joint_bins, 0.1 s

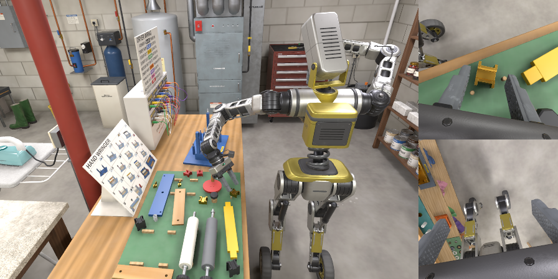R joints 123 27 -95 96 -60 97 -110, 395 -80 361, 0 0 -100, 0 -100 0, 110. L joints 55 48 135 116 82 69 71, -155 394 59, -34 -52 -79, -83 56 0, 47. Torso joints 423. Base. Camera -1063 387 833, 86 10 -50, 9 -100 -4

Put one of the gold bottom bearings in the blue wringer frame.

128 128 128 128 128 128 128 255 126 127 134 124 129 125 133 109 128 128 128 128
